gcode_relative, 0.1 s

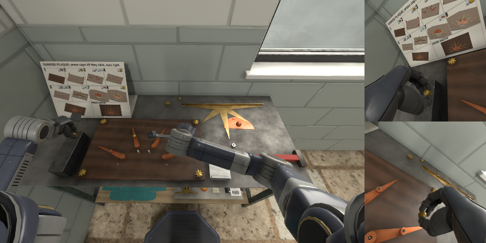R 450 3 87, 4 -1 -100, 98 -19 4, 7, tips 15 37 123, 24 60 124, 6 58 124, -10 43 56, -22 42 51. L 445 462 141, 3 3 -100, -88 -48 -4, 7, tips 16 -37 123, 23 -61 125, 6 -58 124, -10 -42 56, -22 -41 51. Base. Head 0 53. Camera 107 2 680, 60 0 -80, 0 -100 0

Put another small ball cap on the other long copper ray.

T1 G91 G1 X-8.5 Y5.2 Z-2.9 A0.0 B0.2 C0.7 S0.0
T2 G91 G1 X-3.8 Y-24.5 Z-10.2 A-0.2 B0.0 C1.5 S0.5
